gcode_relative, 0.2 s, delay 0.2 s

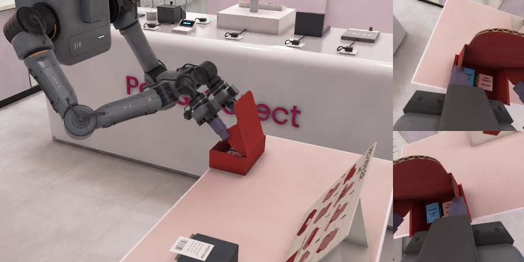R 632 -26 126, 73 -4 -69, -9 -100 -3, 2. L 633 139 127, 73 4 -68, 7 -100 2, 2. Base. Camera 1168 -1314 795, -40 81 -43, 89 45 1

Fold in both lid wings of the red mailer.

T1 G91 G1 X-5.5 Y-0.8 Z-11.1 A-0.7 B-6.6 C1.0 S0.0
T2 G91 G1 X-5.6 Y1.1 Z-11.0 A0.7 B-6.8 C-0.9 S0.0
